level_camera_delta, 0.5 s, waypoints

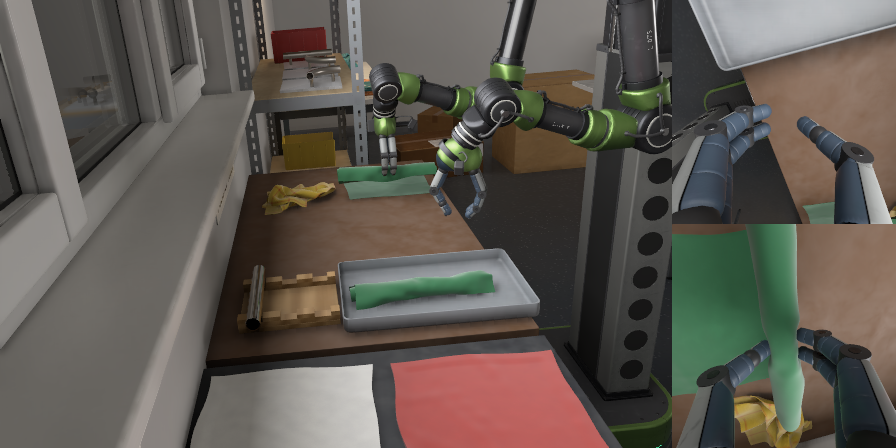R 104 491 1521, 1 99 -17, 6 -17 -98, 25, tips 0 -21 146, 12 21 147, -12 21 147. L 225 472 1152, 0 100 0, -96 0 28, 28, tips 0 23 145, 12 -22 147, -12 -22 147. Base. Camera 1370, -3 39 92, 100 7 0

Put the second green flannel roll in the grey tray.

R500499501500500500485t500517494i500486496m500486495 L500500501500500500501t500500500i500501500m500500500 B500507500
